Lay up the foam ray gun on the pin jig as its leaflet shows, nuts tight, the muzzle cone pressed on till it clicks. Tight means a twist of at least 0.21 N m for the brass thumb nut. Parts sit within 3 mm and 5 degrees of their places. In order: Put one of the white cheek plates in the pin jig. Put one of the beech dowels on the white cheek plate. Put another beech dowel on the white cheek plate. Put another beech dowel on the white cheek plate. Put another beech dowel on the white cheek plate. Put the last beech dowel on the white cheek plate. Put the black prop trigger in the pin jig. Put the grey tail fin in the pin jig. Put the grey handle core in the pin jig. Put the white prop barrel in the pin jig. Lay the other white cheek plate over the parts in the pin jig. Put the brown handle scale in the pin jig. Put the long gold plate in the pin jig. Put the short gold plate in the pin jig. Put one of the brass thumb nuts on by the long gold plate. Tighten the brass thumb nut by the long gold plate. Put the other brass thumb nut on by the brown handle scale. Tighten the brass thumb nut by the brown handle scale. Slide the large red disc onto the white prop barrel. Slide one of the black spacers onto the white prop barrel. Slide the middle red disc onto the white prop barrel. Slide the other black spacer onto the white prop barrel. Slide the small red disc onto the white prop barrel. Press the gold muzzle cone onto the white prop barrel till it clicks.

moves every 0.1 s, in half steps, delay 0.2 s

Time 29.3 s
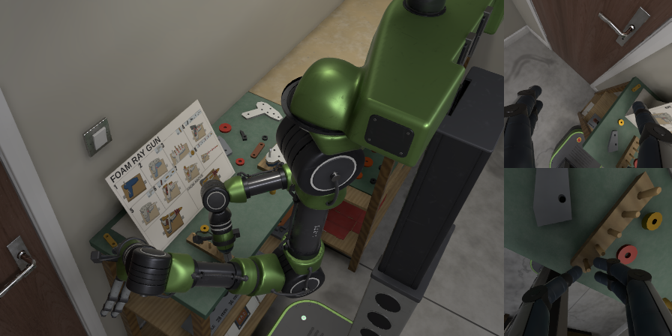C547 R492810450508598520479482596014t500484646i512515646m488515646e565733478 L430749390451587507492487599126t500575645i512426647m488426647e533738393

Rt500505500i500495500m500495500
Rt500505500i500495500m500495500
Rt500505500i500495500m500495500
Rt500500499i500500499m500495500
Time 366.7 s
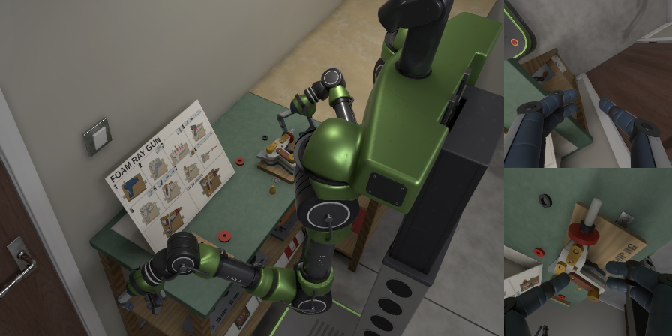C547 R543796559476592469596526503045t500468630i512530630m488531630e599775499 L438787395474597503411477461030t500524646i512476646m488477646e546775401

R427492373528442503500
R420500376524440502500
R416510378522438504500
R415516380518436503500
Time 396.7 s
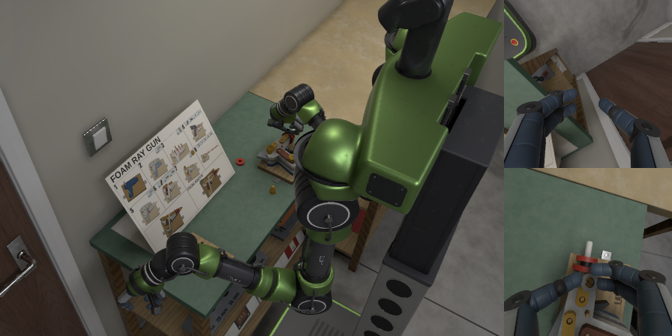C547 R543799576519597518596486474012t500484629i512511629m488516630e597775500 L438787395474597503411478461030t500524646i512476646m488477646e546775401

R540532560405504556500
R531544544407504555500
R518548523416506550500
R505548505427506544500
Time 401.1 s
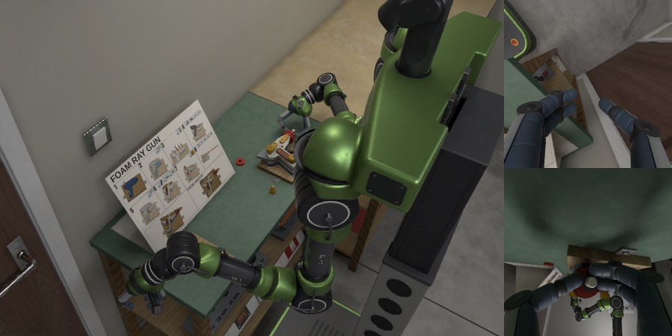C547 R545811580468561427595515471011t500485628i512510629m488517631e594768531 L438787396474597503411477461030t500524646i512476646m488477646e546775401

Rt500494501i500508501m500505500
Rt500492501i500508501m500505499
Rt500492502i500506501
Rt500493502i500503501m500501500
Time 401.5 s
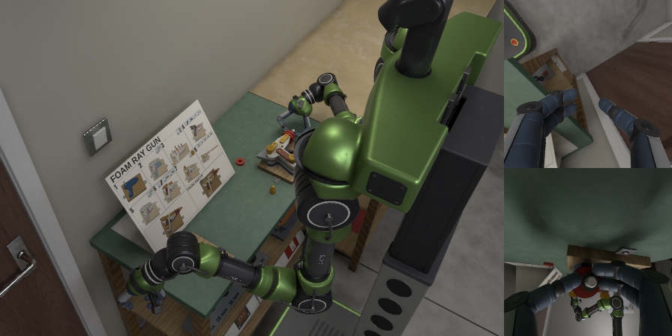C547 R545811580468561427595515471020t500482628i512516629m488521631e594768531 L439787396474597503411477461030t500524646i512476646m488477646e546775401

Rt500494502i500502501m500499500
R504498503t500501501
R508498512t500503500m500498500
R516498523m500499500
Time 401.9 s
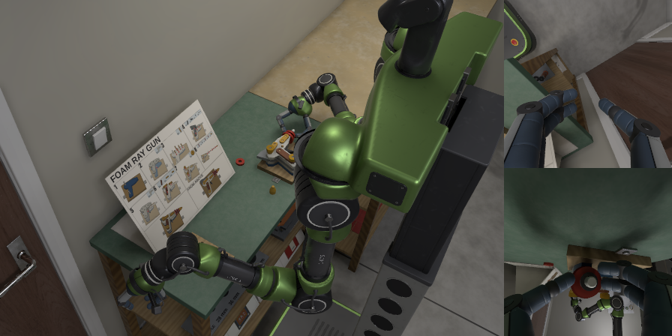C547 R545811579468561427595515471031t500474630i512521630m488523630e594768531 L438787396474597503411478461030t500524646i512476646m488477646e546775401

R521498532
R519498530
R513498519
hold
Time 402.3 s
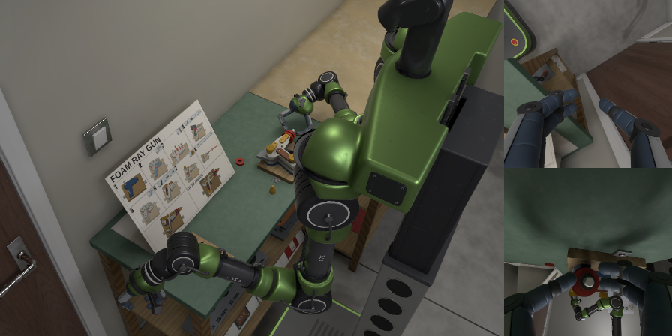C547 R547811583468561427595515471028t500477630i512521630m488522630e594766535 L438787396474597503411477461030t500524646i512476646m488477646e546775401

hold
hold
R501484496518496503500t500496500i500505500m500504500
R499470496538492505500m500505500
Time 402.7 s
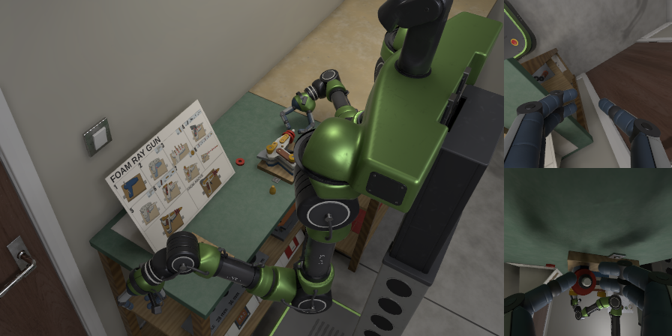C547 R548811585468561427595515471027t500477630i512521630m488522630e595765536 L438787396474597503411477461030t500524646i512476646m488477646e546775401

R496462489565484509500
R491460484587478511500
R488460478602470512500
R482458475606464510500
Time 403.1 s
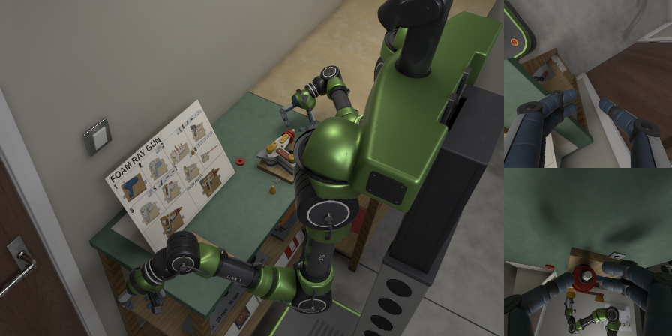C547 R548807585470576443595524482036t500473630i512526631m488526630e595770526 L438787396474597503411477461030t500524646i512476646m488477646e546775401

R478458474604458510500
R474456473600454507500
R470456472599450505500
R471456471599446503500
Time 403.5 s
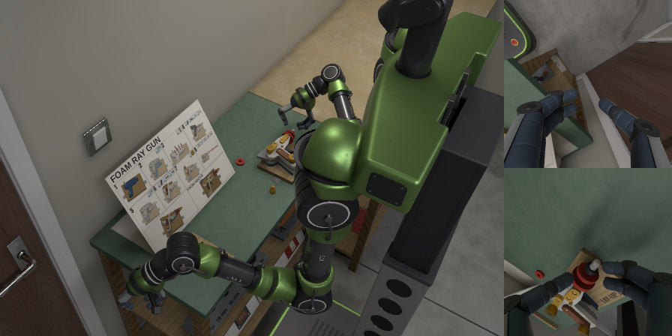C547 R545801582472596492593529521036t500473630i512526631m488527630e597774507 L438787396474597503411477461030t500524646i512476646m488477646e546775401

R469458470597442501500
R466458472594438498500
R464460473592434496500
R464464473591432492500
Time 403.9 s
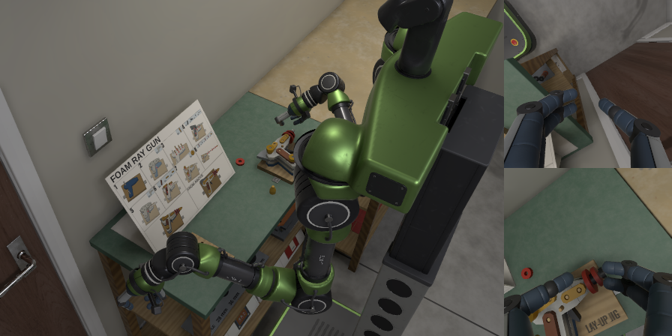C547 R539794579466586537579506560036t500473630i512526631m488527630e602775491 L438787396474597503411478461030t500524646i512476646m488477646e546775401

R464468473589430489500
R464470475588430487500
R464474475586428485500
R463478477584428482500
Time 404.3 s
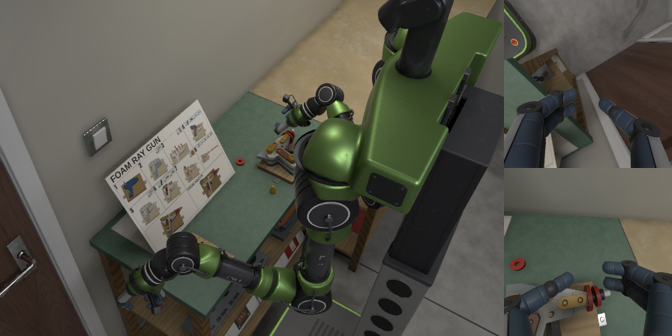C547 R532787575449562560549464579036t500473630i512526631m488527630e607774482 L438787396474597503411478461030t500524646i512476646m488477646e546775401

R463482477585426480500
R463486479583426478500
R463492479581424476500
R465496482580424471500
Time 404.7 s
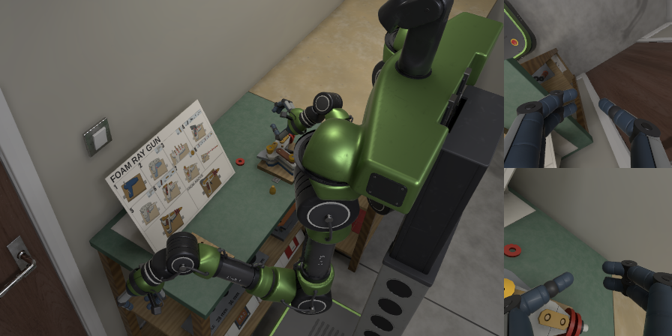C547 R525783571428537559511423563036t500473630i512526631m488527630e610773479 L438787396474597503411478461030t500524646i512476646m488477646e546775401

R467500482578424469500
R467506482577424469500
R467512482575422466500
R467516482573420464500
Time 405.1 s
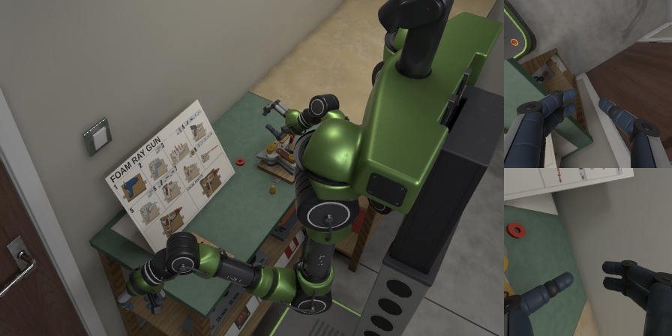C547 R518782568411527537478404517036t500473630i512526631m488527630e609774481 L438787396474597503411478461030t500524646i512476646m488477646e546775401

R467520482572420462500
R467524482572420462500
R469530482570420461500
R469532480566418459500
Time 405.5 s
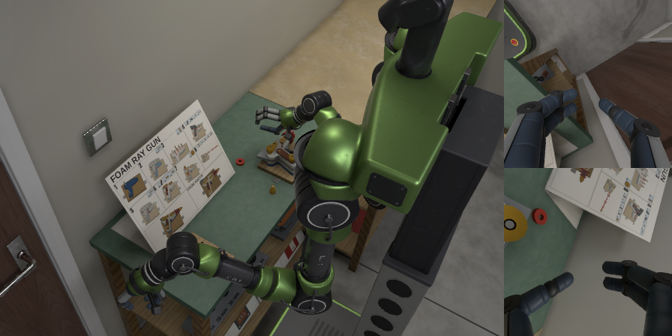C547 R512786564408537507463415462036t500473630i512526631m488527630e606775488 L438787396474597503411478461030t500524646i512476646m488477646e546775401

R469538480564418456500
R471540479562416456500
R471546479561416454500
R471548479559416453500
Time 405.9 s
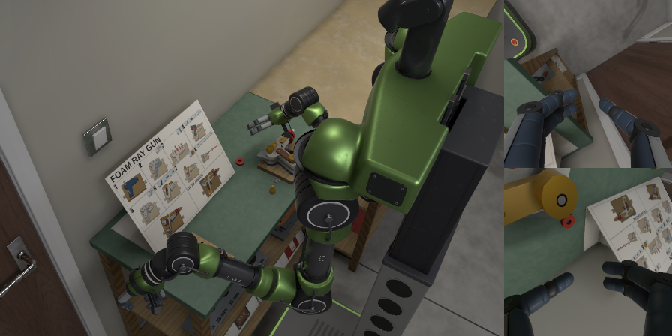C547 R507792560422561484476448418036t500473630i512526631m488527630e600775495 L438787396474597503411478461030t500524646i512476646m488477646e546775401

R471552479557416451500
R474556477555414451500
R476556477554414448500
R477556478552416448500
